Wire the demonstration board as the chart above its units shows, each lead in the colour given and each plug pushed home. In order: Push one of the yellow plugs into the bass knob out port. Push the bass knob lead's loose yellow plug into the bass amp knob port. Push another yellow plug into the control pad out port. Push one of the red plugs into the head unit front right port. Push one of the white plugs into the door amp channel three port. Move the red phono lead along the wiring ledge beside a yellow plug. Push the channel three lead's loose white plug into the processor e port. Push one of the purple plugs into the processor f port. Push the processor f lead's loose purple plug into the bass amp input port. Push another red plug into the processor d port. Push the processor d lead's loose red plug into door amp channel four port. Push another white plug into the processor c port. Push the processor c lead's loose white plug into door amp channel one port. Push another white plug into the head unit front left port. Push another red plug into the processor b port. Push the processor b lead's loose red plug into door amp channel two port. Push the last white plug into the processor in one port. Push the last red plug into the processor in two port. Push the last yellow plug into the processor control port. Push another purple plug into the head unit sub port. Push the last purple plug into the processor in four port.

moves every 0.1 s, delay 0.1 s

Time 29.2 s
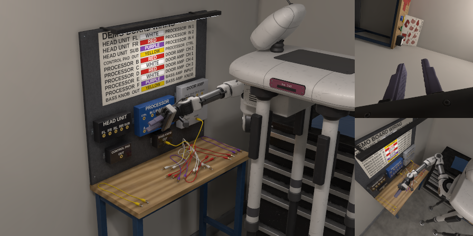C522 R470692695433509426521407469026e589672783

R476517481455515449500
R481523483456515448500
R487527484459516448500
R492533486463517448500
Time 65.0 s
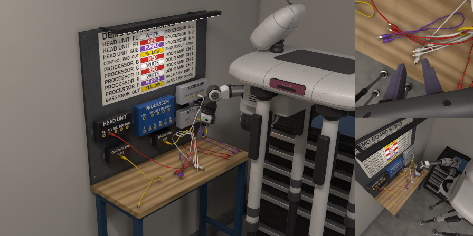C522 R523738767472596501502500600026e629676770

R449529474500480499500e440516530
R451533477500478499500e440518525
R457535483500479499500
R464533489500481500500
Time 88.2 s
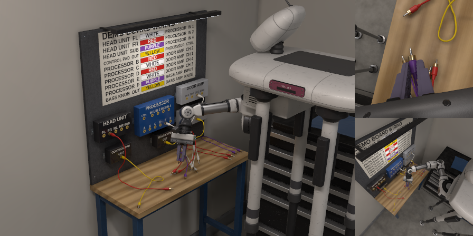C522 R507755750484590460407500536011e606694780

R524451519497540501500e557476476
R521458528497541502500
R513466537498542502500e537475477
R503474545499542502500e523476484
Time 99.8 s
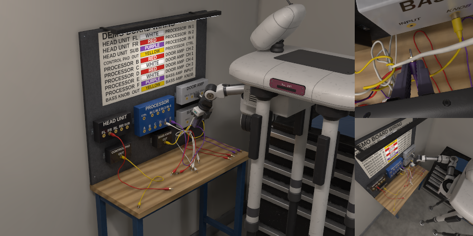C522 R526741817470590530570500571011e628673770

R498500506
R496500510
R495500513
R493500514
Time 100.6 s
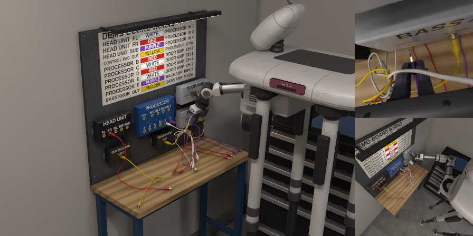C522 R522741824470591530570500571011e623673773

R493500507501500501500
R492499508
R492499508
R492499508502500502500
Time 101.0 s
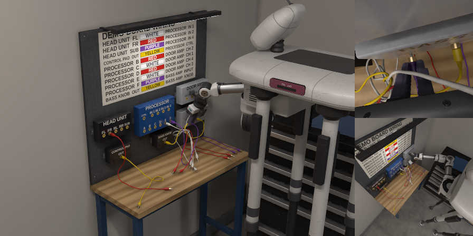C522 R520742826469590530570500571011e620675775

R492499508
R493499507
hold
hold
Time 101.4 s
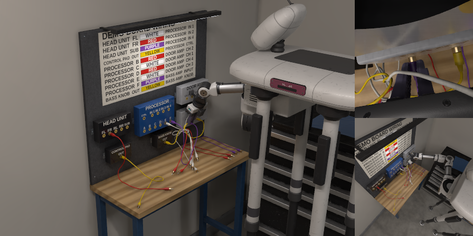C522 R519742827469590530570500571011e619675775

R497499503
R500499500502500502515
R500499499
hold
hold
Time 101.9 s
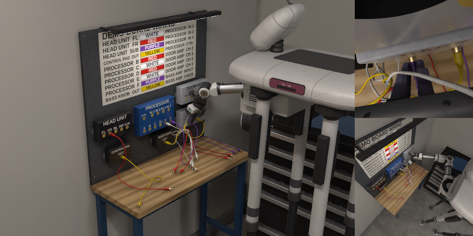C522 R519742827468590531570500571011e620676775

hold
hold
R501499500e499495500
R503491498
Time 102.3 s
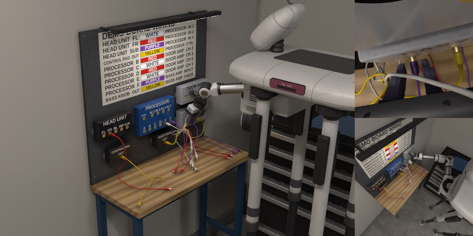C522 R519741827468589531570500571026e620676775

R504481494500499500500
R501468487499494499500
R496456479498487498500e504479495
R489450470498479497500e500476496
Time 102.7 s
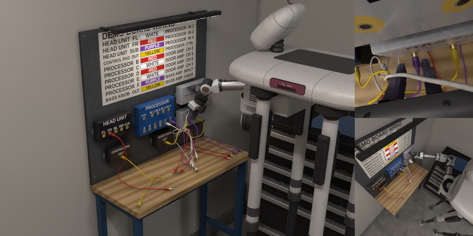C522 R520734824467590530568500574026e622671773

R485451462498473496500e494479499
R484467449497465494500e491489502
R484486437497458492500e489499505
R487507433498456492500e488507507
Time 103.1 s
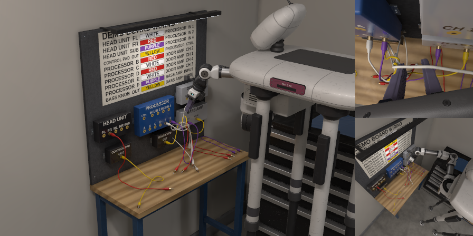C522 R515716809465592514537499593026e621663772

R492521436499457492500e488511508
R493531439500458492500e483513510
R492535442502459493500e477513511
R489540448503461493500
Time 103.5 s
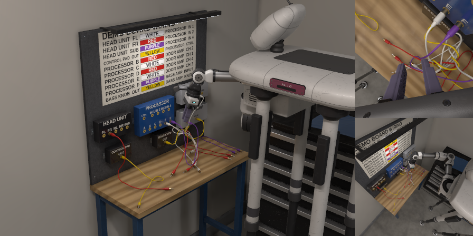C522 R511723783474596494475500597026e616667776

R486545456503462494500
R483551466504464495500e459521513
R482555476505466495500e458520511
R484554487504473497500e463521507
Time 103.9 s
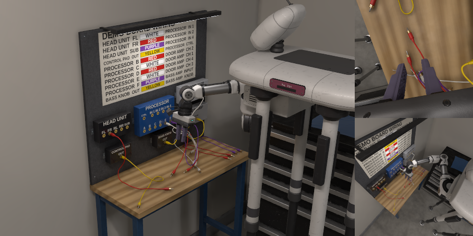C522 R505741764488599488427500569026e601675781

R487550496503481498500e472522504
R492538502502490499500
R495524504501496500500
R498511503
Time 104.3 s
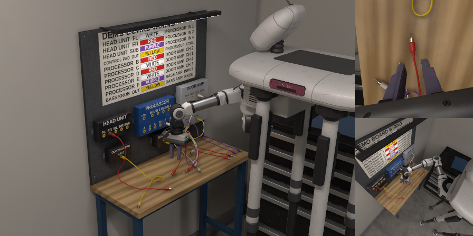C522 R499763761496599490410501543026e588685783

hold
hold
hold
R500503499501501500500
R499506496501502500500
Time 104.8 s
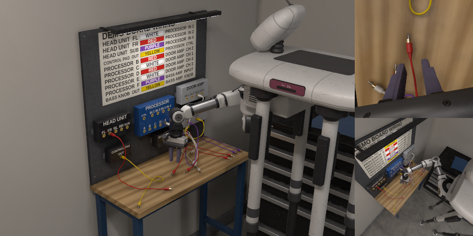C522 R499765761496599490410500543026e588685783

R499510493501503499500
R498512492502504499500
R498514491502505499500
R498514491502505499500
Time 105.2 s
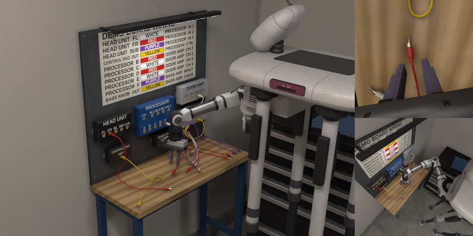C522 R498769759496600492412500547026e586687783

R499512492501504499500
R499510495501503500500e495501500
R499509498501502500500e497501500
R500509499
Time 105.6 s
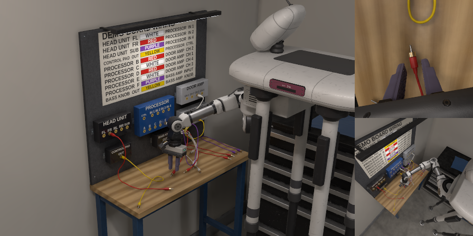C522 R498774755497600494415500552026e583689783

R500508499
R500507500
hold
hold
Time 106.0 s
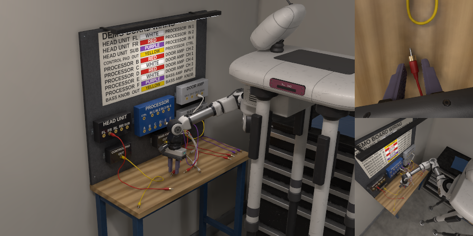C522 R498777755497600495415500553026e582691783

hold
R500500500500500500474
hold
hold
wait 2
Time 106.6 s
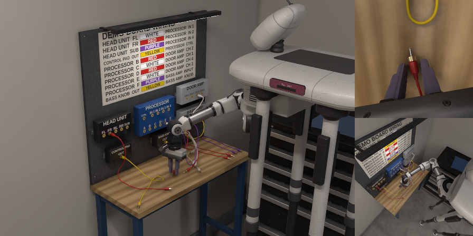C522 R498778755497600495415500553016e582691783

hold
R500495500
R500486499
R499473499500503500500
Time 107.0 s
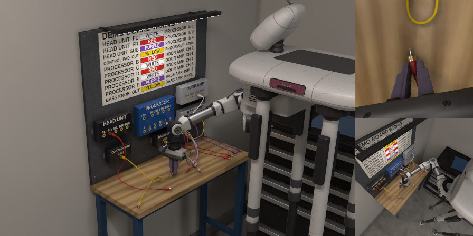C522 R498777755497600495415500553011e582691783

R497459501499507501500e505480501
R496449505497515502500e511475501
R495443510496525503500
R493444516495533505500
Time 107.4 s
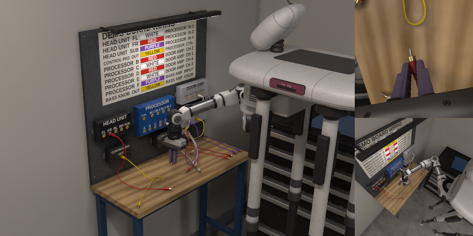C522 R497761756495600494421499562011e585683783

R493450520495537506500e521484498
R493460522496539507500e518484497
R493469523497539507500e516487497
R494478522498539508500e515491497
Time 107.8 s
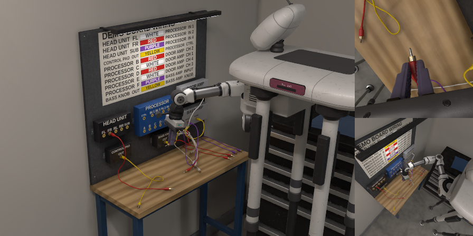C522 R494740764483598494463499593011e593675783

R494484522499539508500
R495490521500539508500
R496493521502539508500
R497495519503537507500
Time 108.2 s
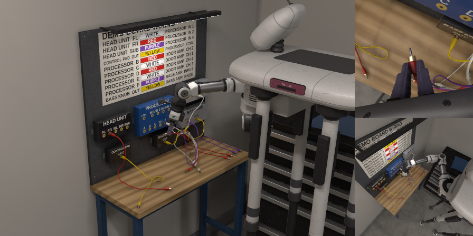C522 R491733773471595505519500598011e598673782

R498497515503534506500e497492500
R499498511503528505500e494492500
R500499508502520503500e493493500
R500499505501512502500e495497500
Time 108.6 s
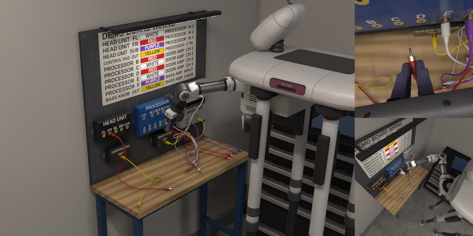C522 R491731780469592526565500576011e597669781

Re498499500
hold
hold
R499500503
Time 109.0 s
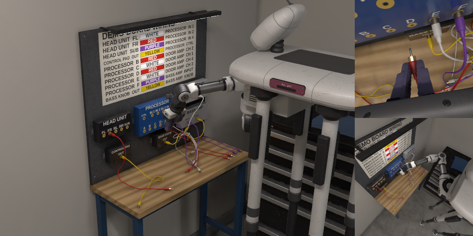C522 R491731781470591529570501571011e596669781

R498500506
R497500511
R495500513
R493500513501500500500
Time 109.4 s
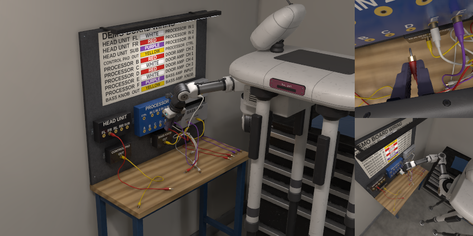C522 R490731783470591529570501571011e596670782

R492500512
R492500511
R493500508
R493500507501500501500
